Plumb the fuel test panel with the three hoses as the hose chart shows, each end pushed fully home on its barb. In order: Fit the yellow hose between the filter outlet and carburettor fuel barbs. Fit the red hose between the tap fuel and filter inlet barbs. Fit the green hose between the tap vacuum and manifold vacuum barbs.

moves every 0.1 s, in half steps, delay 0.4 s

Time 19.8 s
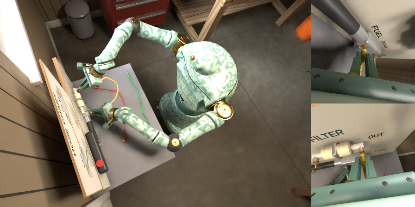C568 R430730363441576471455500589012e490700444 L442764341415549522471423557012e552736296

R483498492
R489498495 L489498493
R496498498 L496498496
R500500500 L502498500
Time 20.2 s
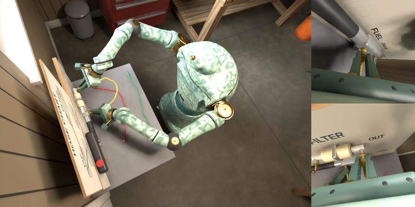C568 R428730362442576471455500589012e490701442 L440764341416549522470424557012e551735297

R504500502 L504498502
R504498502 L504498502
hold
hold
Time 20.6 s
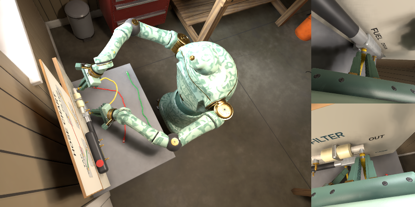C568 R428730362441575470455500589012e490700444 L440764340415548521471423557012e552736296

R504498502500500500515 L504498502500500500515
hold
R504498502
hold
R504496502 L506498499e503492494
